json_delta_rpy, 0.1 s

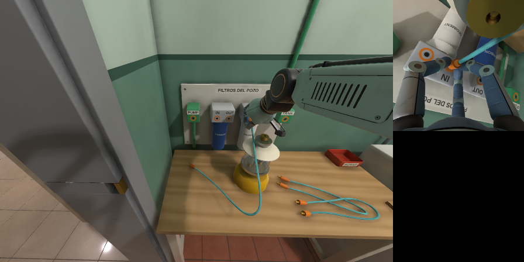R 582 17 254, 67 4 -74, -6 100 0, 11, tips 0 -23 145, 6 5 145, -8 4 146. Base. Camera 110 213 523, 82 3 -57, 4 -100 0

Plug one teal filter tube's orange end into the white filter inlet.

{"arm": {"position": {"x": 0.6, "y": -0.6, "z": 0.1}, "grip": 0.00}}
